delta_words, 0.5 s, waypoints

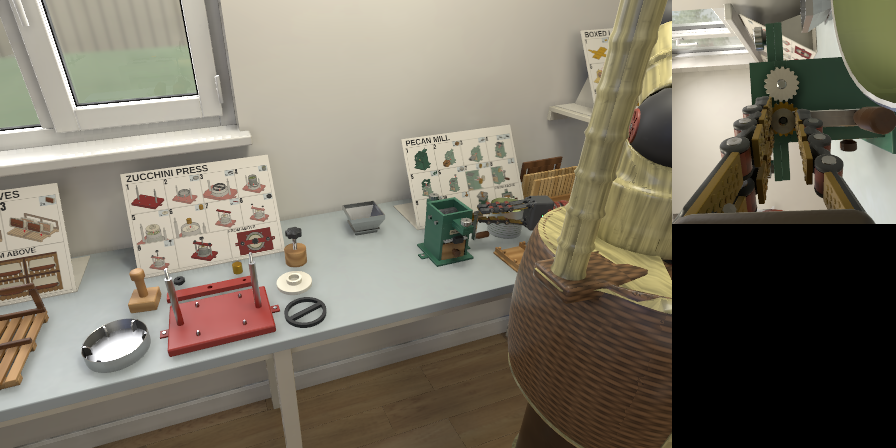R 411 571 1071, -100 0 2, 0 100 -2, 20. Base. Camera 690, -2 48 88, 100 4 0

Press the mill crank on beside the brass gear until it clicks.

R left 5 up 1 near 1 tipaway 0 close 8 B500500500
